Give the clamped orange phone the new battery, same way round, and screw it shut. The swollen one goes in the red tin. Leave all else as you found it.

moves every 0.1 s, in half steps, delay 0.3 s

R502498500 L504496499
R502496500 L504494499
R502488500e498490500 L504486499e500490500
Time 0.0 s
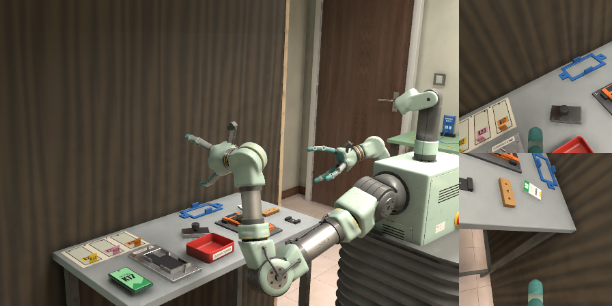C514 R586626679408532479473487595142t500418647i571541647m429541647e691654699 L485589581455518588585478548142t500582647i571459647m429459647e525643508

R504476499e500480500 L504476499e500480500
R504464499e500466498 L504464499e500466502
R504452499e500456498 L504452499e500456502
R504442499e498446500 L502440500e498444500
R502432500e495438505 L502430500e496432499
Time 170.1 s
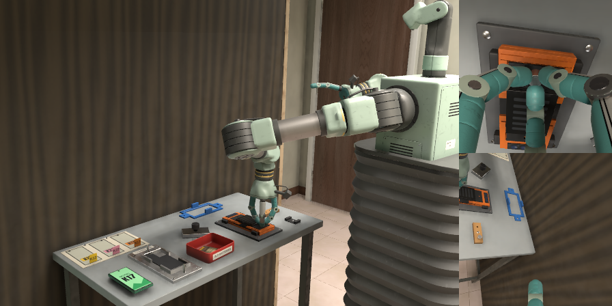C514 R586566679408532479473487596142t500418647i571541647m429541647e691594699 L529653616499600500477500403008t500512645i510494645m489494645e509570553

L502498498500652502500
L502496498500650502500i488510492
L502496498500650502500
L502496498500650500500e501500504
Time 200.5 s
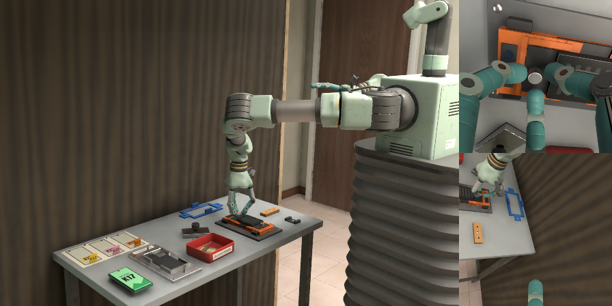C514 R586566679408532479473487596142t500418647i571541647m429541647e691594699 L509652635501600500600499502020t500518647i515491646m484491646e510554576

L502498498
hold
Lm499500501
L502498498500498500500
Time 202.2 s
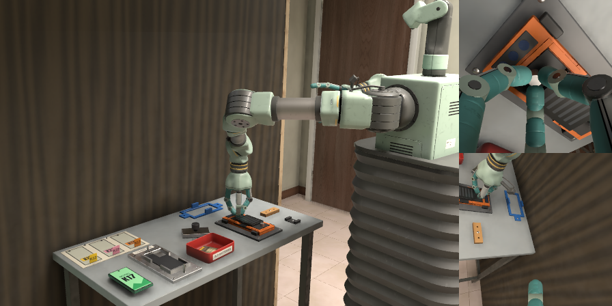C514 R586566679408532479473487596142t500418647i571541647m429541647e691594699 L509653635500600500591500542008t500512646i511493646m489494646e510553578

L502498498500652502500
L502498498500652502500
L502498500500650502500
L502498500500650500500
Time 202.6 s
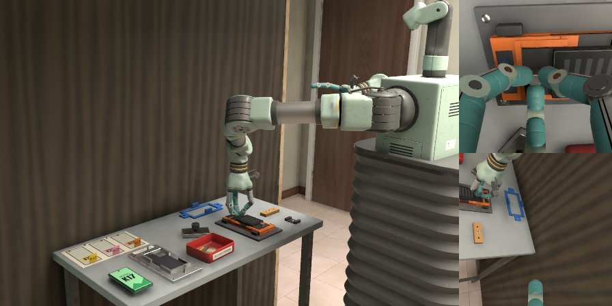C514 R586566679408532479473487595142t500418647i571541647m429541647e691594699 L509653635500600499592499461008t500512646i511494646m490494645e510556576

L502498500500650500500e502518502
L502498498500652500500
L502498498500652502500
L502498498500652502500
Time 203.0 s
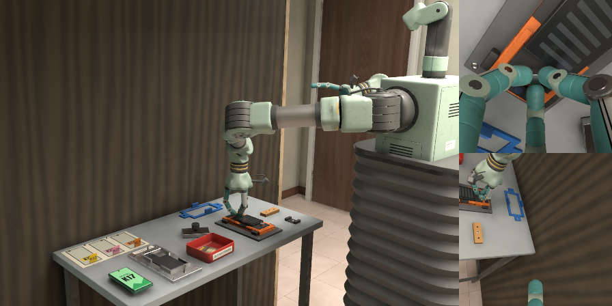C514 R586566679408532479473487595142t500418647i571541647m429541647e691594699 L509653635500600500524500403008t500512646i511494646m490494645e510560573

L502498498500650502500
L502498500500650500500
L502498500500650500500
L502498500500652500500e503512504
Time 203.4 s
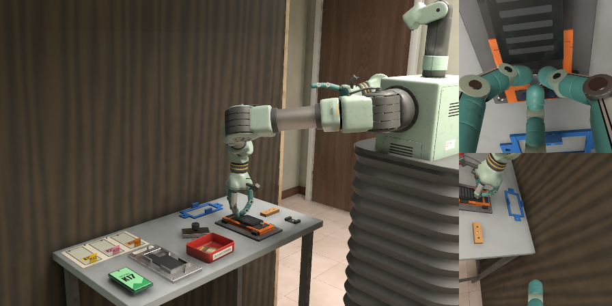C514 R586566679408532479473487595142t500418647i571541647m429541647e691594699 L509653635499600500445500417007t500512646i511494646m490494645e509563572

L502498498500652502500
L502498498500652502500
L502498498500650502500
L502498498500650502500
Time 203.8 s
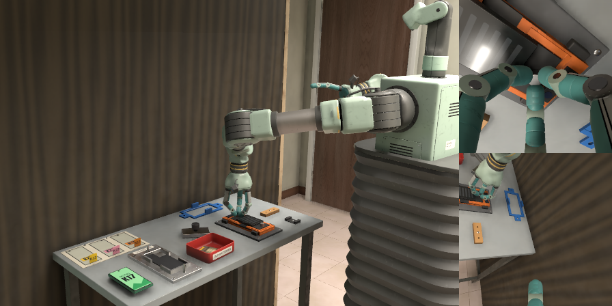C514 R586566679408532479473487595142t500418647i571541647m429541647e691594699 L509653635500600500403500474007t500512646i511494646m490494645e510565571

L502498498500650502500
L502498498500652502500
L502498498500652502500
L502498498500652500500
